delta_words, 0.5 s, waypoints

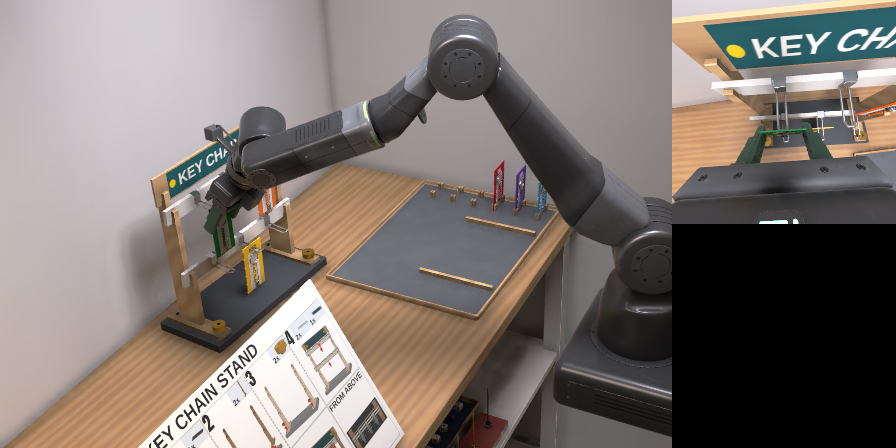R -277 872 1522, -45 84 30, 56 1 83, 51. Base. Camera 1107, -4 51 86, 100 8 0

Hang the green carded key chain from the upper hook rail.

R left 21 down 3 away 14 cw 1 close 10 B500500500
